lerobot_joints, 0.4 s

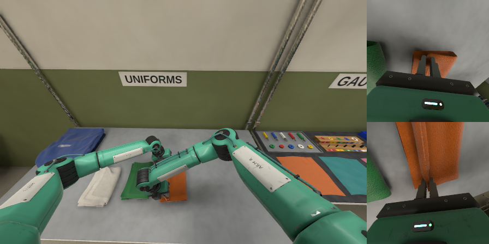R joints 73 -10 -118 86 76 -85 -80, 391 95 838, 3 -34 -94, 5 -94 34, 8. L joints 55 33 -82 87 -104 63 54, 571 100 839, -4 -33 -94, 7 -94 33, 11. Torso joints 760. Base. Head 0 40. Camera 141 2 1560, 76 0 -64, 0 -100 0
{"right_j1.pos": 72.6, "right_j2.pos": -9.9, "right_j3.pos": -117.5, "right_j4.pos": 85.9, "right_j5.pos": 75.8, "right_j6.pos": -85.2, "right_j7.pos": -80.2, "right_grip.pos": 8, "left_j1.pos": 55.5, "left_j2.pos": 33.3, "left_j3.pos": -82.1, "left_j4.pos": 87.5, "left_j5.pos": -104.3, "left_j6.pos": 63.2, "left_j7.pos": 54.2, "left_grip.pos": 10, "t1.pos": 759.8, "forward.pos": 0.0, "left.pos": 0.0, "turn_left.pos": 0.0, "pan.pos": 0.0, "tilt.pos": 39.9}

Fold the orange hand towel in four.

{"right_j1.pos": 72.6, "right_j2.pos": -10.0, "right_j3.pos": -117.1, "right_j4.pos": 85.8, "right_j5.pos": 75.5, "right_j6.pos": -83.8, "right_j7.pos": -80.2, "right_grip.pos": 20, "left_j1.pos": 56.0, "left_j2.pos": 33.7, "left_j3.pos": -82.7, "left_j4.pos": 87.5, "left_j5.pos": -105.0, "left_j6.pos": 64.3, "left_j7.pos": 54.7, "left_grip.pos": 21, "t1.pos": 760.1, "forward.pos": 0.0, "left.pos": 0.1, "turn_left.pos": 0.0, "pan.pos": 0.0, "tilt.pos": 39.9}
